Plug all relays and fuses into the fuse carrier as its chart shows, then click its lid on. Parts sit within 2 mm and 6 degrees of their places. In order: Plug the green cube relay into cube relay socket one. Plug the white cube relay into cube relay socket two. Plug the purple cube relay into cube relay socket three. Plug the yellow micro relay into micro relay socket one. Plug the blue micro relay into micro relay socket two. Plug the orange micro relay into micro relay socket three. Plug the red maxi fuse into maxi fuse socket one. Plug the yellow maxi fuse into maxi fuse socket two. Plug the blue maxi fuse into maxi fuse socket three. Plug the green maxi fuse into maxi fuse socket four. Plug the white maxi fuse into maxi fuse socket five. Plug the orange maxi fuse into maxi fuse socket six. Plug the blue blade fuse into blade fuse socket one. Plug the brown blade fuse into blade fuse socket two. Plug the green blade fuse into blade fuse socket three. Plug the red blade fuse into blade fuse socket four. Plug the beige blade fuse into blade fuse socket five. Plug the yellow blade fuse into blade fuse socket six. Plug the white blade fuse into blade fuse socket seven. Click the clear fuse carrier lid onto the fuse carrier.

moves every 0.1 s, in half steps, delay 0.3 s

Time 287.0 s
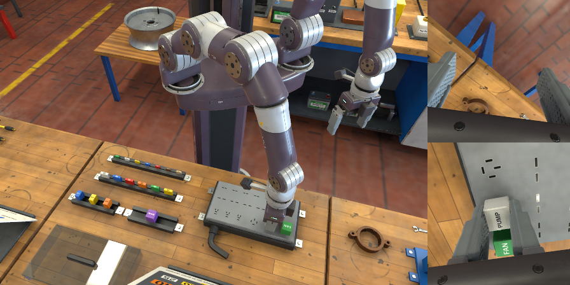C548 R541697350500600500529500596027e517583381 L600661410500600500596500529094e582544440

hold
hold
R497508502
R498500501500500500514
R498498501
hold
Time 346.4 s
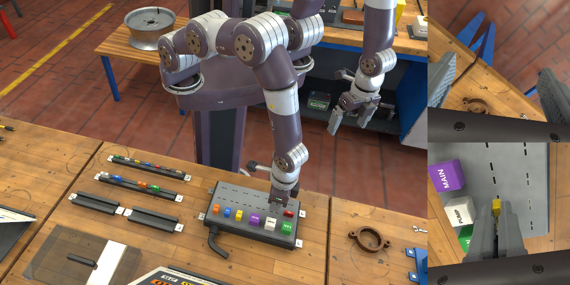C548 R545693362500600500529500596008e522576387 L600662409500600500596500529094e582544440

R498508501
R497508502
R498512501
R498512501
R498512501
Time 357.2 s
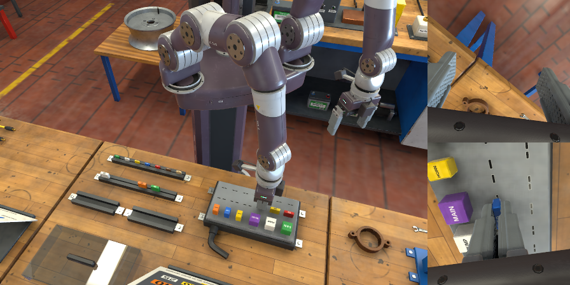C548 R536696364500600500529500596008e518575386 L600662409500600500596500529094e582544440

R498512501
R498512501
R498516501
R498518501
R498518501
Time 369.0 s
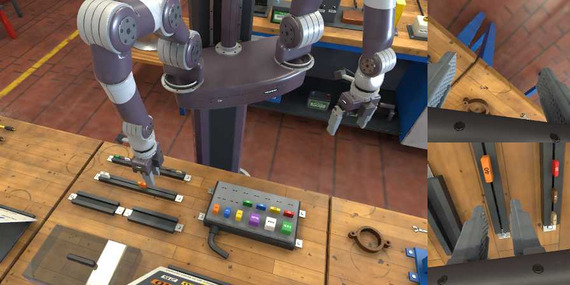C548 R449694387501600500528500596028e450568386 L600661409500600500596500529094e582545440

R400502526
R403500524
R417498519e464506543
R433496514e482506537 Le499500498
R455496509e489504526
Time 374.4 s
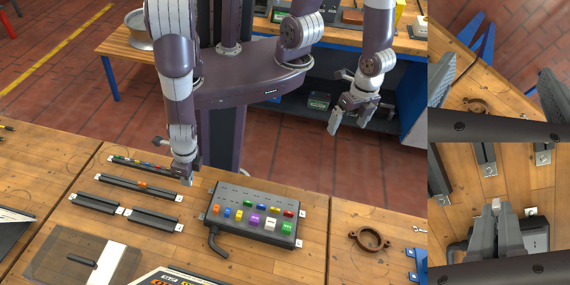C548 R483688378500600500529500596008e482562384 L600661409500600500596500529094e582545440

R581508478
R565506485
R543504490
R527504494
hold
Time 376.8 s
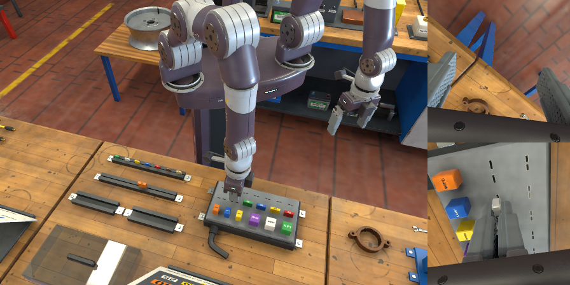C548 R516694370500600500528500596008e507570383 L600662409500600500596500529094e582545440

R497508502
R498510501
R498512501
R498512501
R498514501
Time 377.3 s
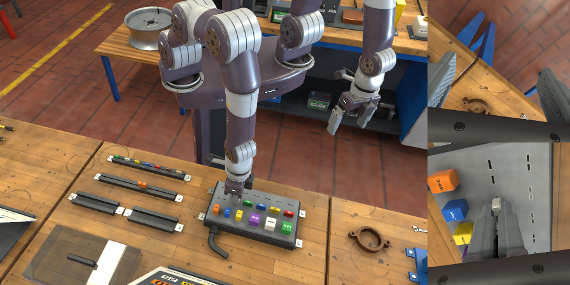C548 R516697370500600500528500596008e508572383 L600661409500600500596500529094e582545440

R498516501
R498516501
hold
hold
R498504501
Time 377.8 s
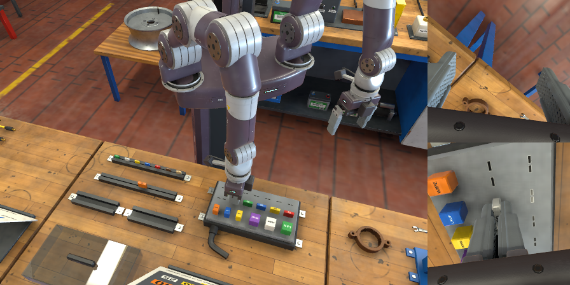C548 R517699370500600500528500596008e509574382 L600662409500600500596500529094e582545440

R498498501500500500514
hold
hold
hold
R497496504
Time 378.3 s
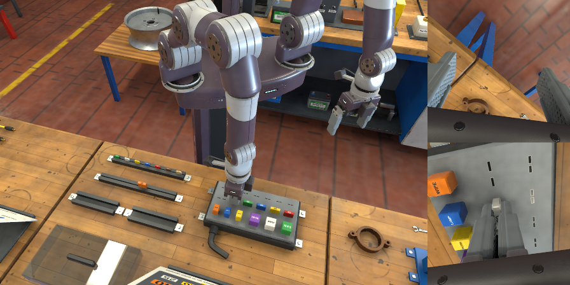C548 R517699370500600500528500596016e509574382 L600662409500600500596500529094e582545440

R497486502
R490478503
R466474509500500500503
R438476516500500500506
R411486522
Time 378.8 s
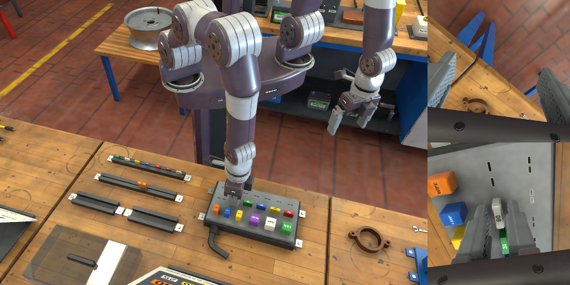C548 R516698370500600500528500596022e508573382 L600662409500600500596500529094e582545440

R396496528e424492492
R392500528e415498495 Le501500497
R390500529e407500497
R389502527e401502495
R390504529e399504499
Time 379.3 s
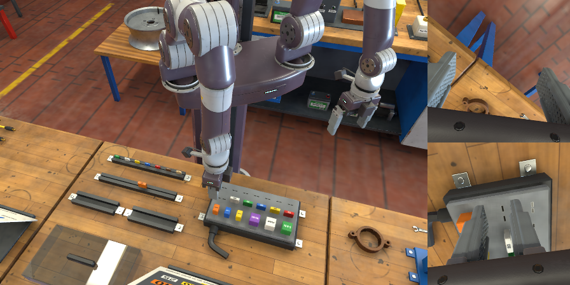C548 R499693374500600499528500596028e495567381 L600662409500600500596500529094e582545441

R391502531e394504506
R391502531e394504515
R395504529e400506521
R403504526e408506528
R419502522e427504529
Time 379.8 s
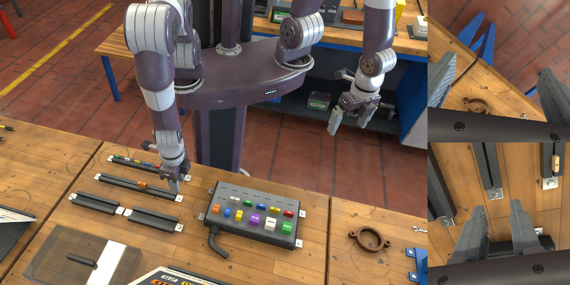C548 R469694381501600500528500596028e467568381 L600661409500600500596500529094e582545440

R436500517e448502526
R456500511e464502518
R474500507
R489500504
hold
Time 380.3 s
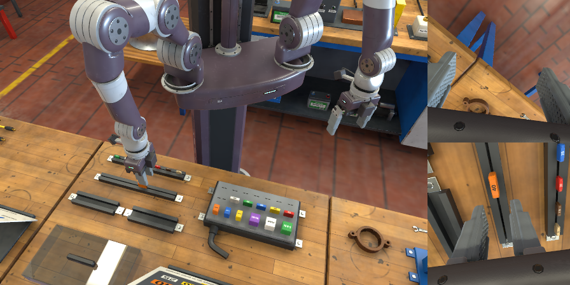C548 R445695387501600500528500596028e444569389 L600661409500600500596500529094e582545440

hold
hold
hold
hold
hold
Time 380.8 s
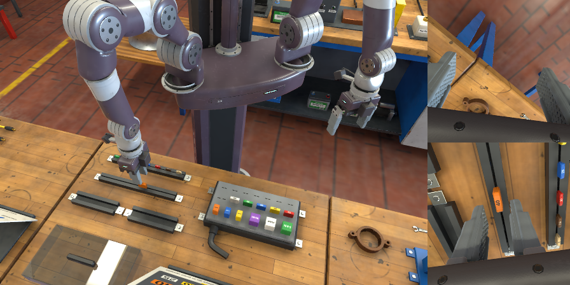C548 R442695388500600500528500596028e442569390 L600661409500600500596500529094e582545440

R503498501
hold
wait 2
R498510501500500500497
R498524501500500500493
R501536502
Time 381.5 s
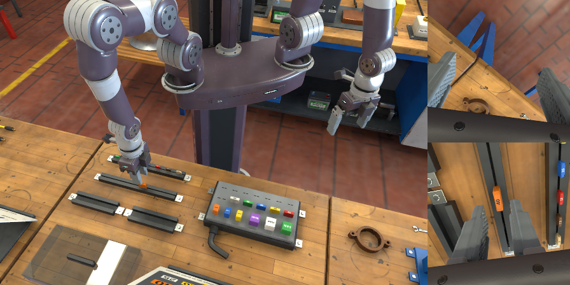C548 R442695388500600500528500596028e442569390 L600661409500600500596500529094e582545440

R501540502
R501532502
R502518503
R501506502
hold
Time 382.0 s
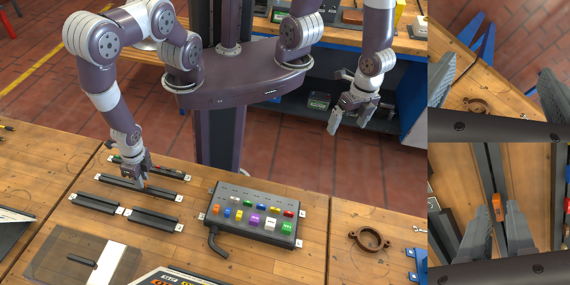C548 R442703387500600500528500596021e440576386 L600661409500600500596500529094e582545440

R501498502
R501498502500500500479
hold
hold
hold
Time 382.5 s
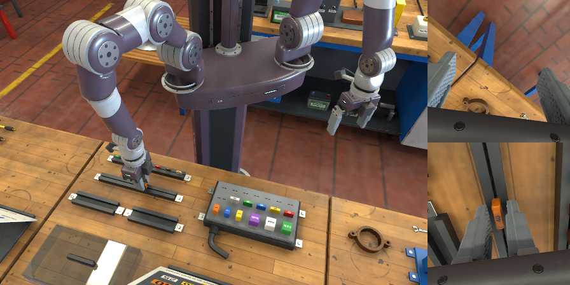C548 R442705388500600500528500596021e439579385 L600661409500600500596500529094e582545440

hold
R501488502
R501476502
R504458500
R509444500
R523444496
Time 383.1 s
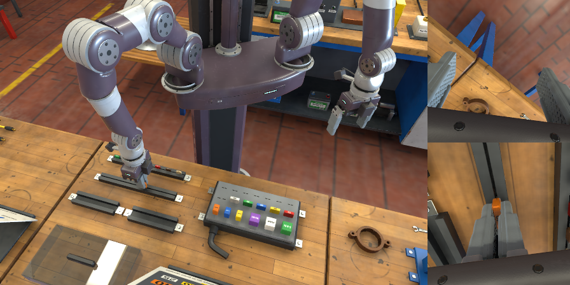C548 R442704387500600500528500596008e439578386 L600661409500600500596500529094e582545440

R541452491
R561464487
R578476484
R591486482
R597494481
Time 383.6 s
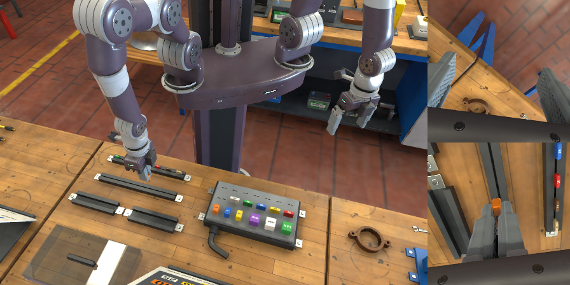C548 R448691386500600500528500596008e448565389 L600661409500600500596500529094e582545440

R600500479
R599504477
R598508478
R597510481
R591510482e576514506 Le502500499
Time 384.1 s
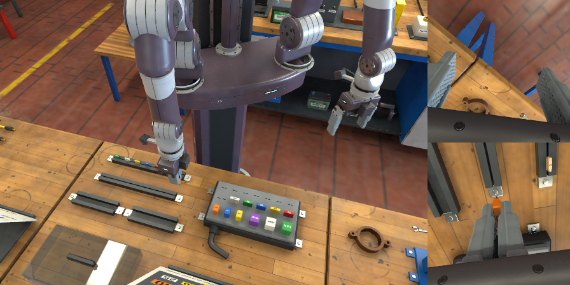C548 R474689380499600500528500596008e471562385 L600661409500600500596500529094e582545440

R583512484e563518515 Le503500498
R567510486e548516517 Le503500498
R554504486e538510511
R538502490e527508508 Le503500496
R523502496
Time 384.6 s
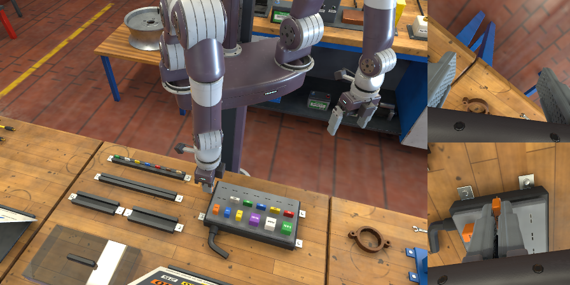C548 R498692375500600500528500596008e492566385 L600662409500600500596500529094e582544440

R511502499
R503500501
hold
hold
hold
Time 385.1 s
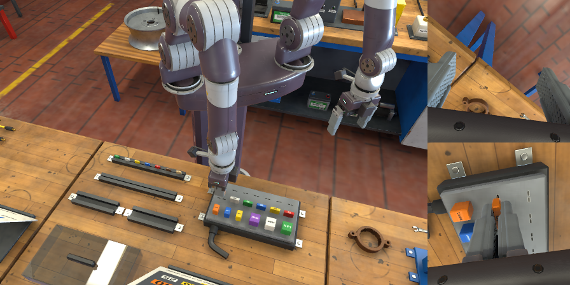C548 R506693373500600500528500596008e499568386 L600661409500600500596500529094e582544440

hold
R497498502
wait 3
R501502502
R503506501
R503508501
R503508498
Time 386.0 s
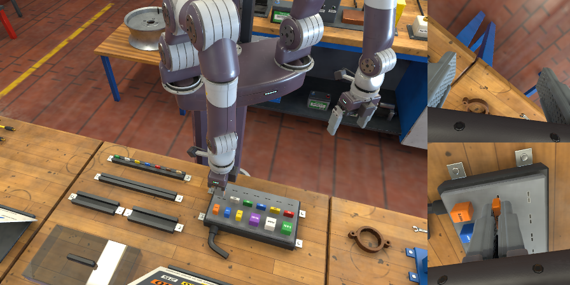C548 R505692373500600500528500596008e499568386 L600662409500600500596500529094e582544440

R503508498
R504508500
R503510501
R499508503
R498508501
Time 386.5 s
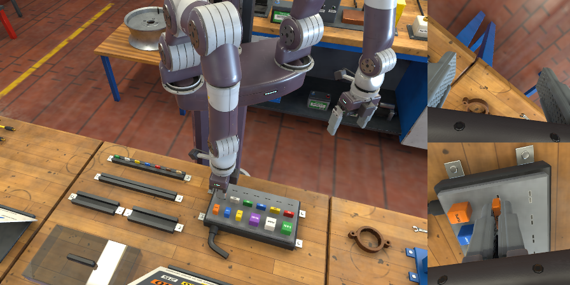C548 R506695373500600500528500596008e500570385 L600662409500600500596500529094e582544440

R498510501
R498512501
R498512501
R498514501
R498516501
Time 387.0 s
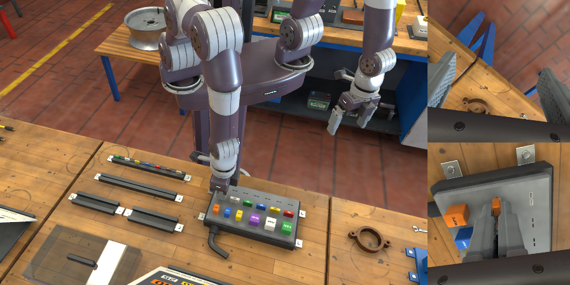C548 R507697373500600500528500596008e500572384 L600662409500600500596500529094e582544440

R498516501
hold
hold
R498504501
R498500501500500500514
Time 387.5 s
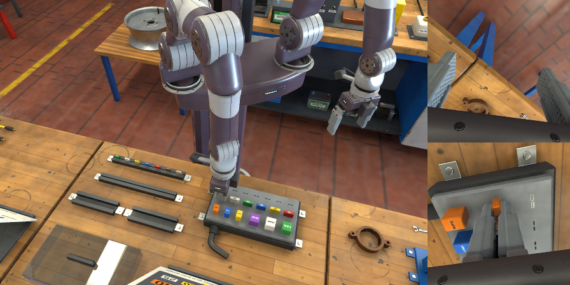C548 R507699373500600500528500596008e501573383 L600662409500600500596500529094e582544440

hold
R499498503
hold
R497496504
R497488502
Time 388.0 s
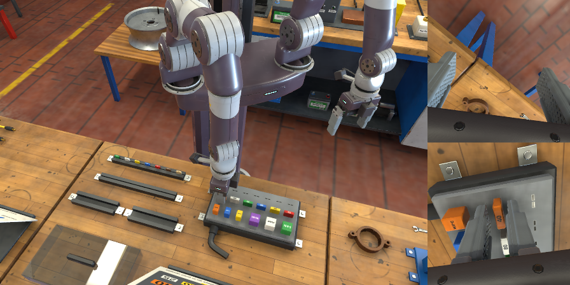C548 R507699373500600500528500596022e501573383 L600662409500600500596500529094e582544440

R491478505
R473474517
R448478531500500500504
R427490545
R411500554
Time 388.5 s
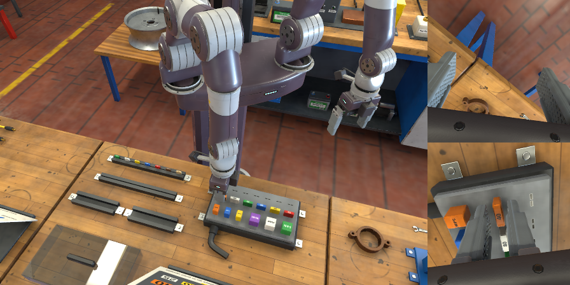C548 R506696373500600500528500596022e500571385 L600662409500600500596500529094e582544440

R404504558
R402504559
R405506559
R405508559
R406506557
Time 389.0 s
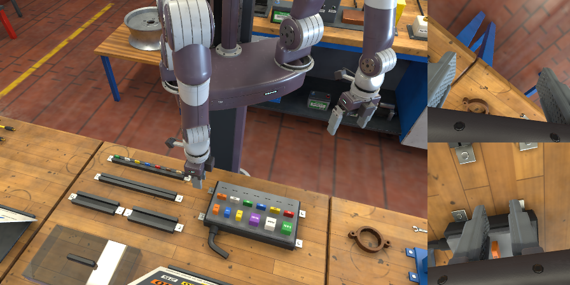C548 R486694384501600500528500596026e485568385 L600661409500600500596500529094e582544440

R407506559
R410506557
R417506553
R430506543
R445504533
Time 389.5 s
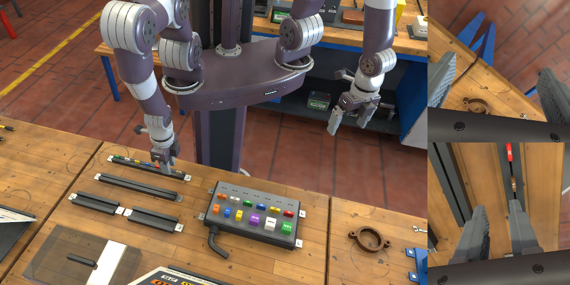C548 R460696399502600499528500596026e455571390 L600661409500600500596500529094e582544440

R462502521
R477500513
R490500508
hold
hold
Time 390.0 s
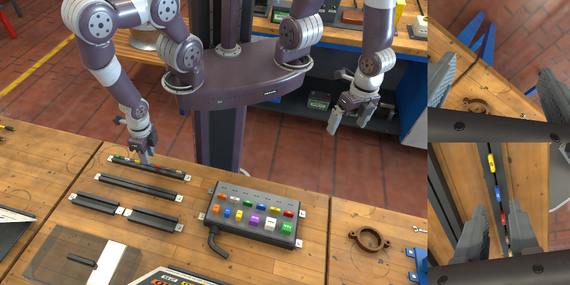C548 R443697409501600499528500596026e435572403 L600661409500600500596500529094e582544440

hold
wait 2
R502498499
hold
hold
R501500502
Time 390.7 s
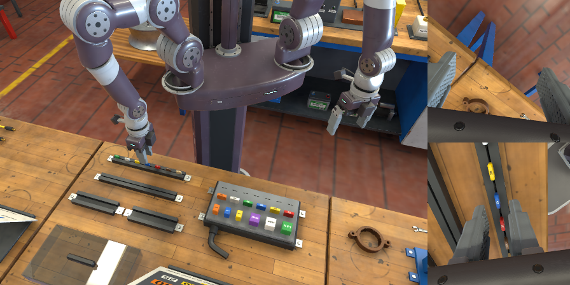C548 R442698410500600500528500596026e434572404 L600661409500600500596500529094e582544440

hold
R501500502500500500497
R500508500
R498520501500500500495
R498532501
R500536500
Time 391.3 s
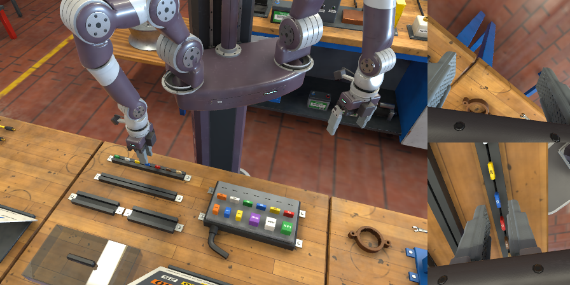C548 R442698410500600500528500596023e434572403 L600661409500600500596500529094e582544440

R500528500
R501516502
R501506502
hold
hold
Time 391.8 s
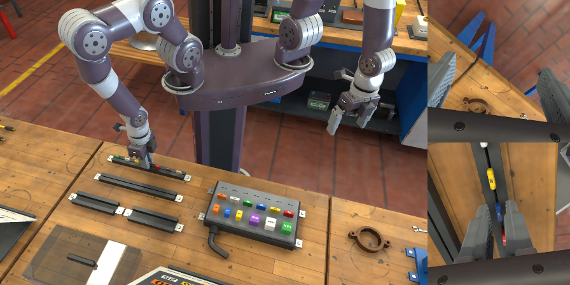C548 R442706409500600500528500596019e431581401 L600661409500600500596500529094e582544440

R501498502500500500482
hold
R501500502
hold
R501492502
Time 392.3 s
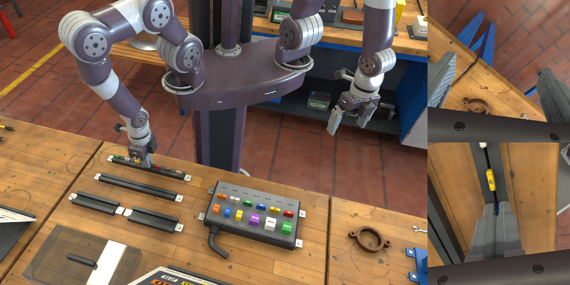C548 R442706410500600500528500596005e430582400 L600661409500600500596500529094e582544440

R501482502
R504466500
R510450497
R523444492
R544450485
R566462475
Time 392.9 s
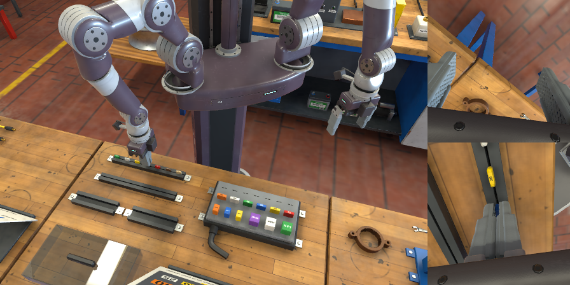C548 R442703410500600500528500596005e432578401 L600661409500600500596500529094e582544440

R587478468
R599488464
R602496462
R605498462
R606498464
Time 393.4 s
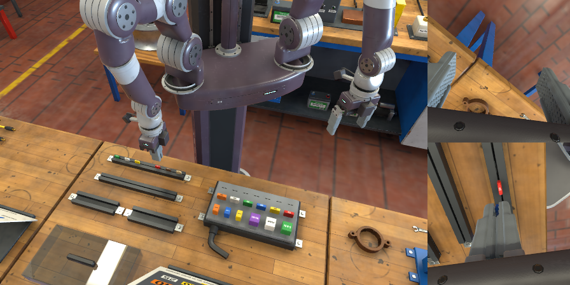C548 R456691404499600501529500596004e452566395 L600661409500600500596500529094e582544440

R605498462
R603500463
R603500463
R604500461e580500508
R604500461e577502499 Le501502502
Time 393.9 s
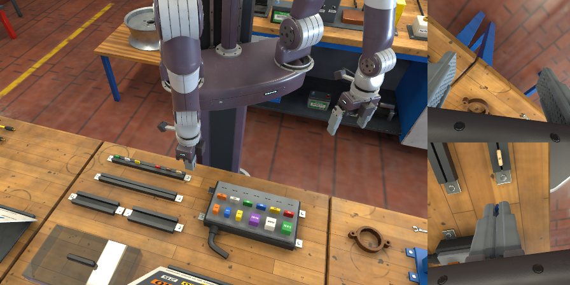C548 R484691395499600500529500596004e485565390 L600661409500600500596500529094e582544440

R602500462e567506502
R602502462e555512513 Le499502503
R602500462e551518513
R607502462e553520509
R605506462e552528503
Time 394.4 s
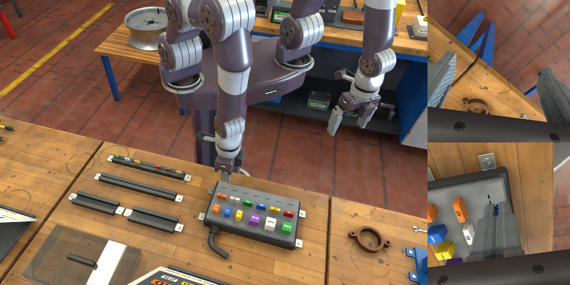C548 R512691385500600501529500596004e507565392 L600662409500600500596500529094e582544440

R603510463e547536502 Le502500499
R598512466
R586510469
R571508475
R549506482
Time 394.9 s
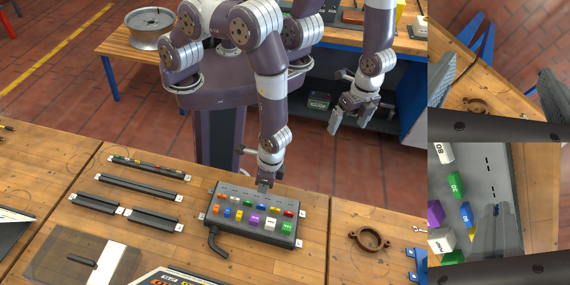C548 R540692375499600500529500596004e520572394 L600662409500600500596500529094e582544440

R531504490
R518502495
R506500499
hold
hold
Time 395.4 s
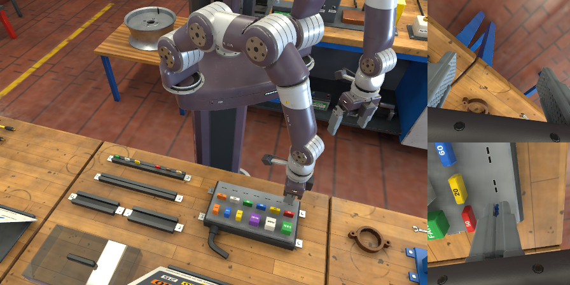C548 R557695369500600500528500596004e528580393 L600662409500600500596500529094e582544440

hold
hold
hold
R497498502
hold
R496498500
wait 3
R501502502
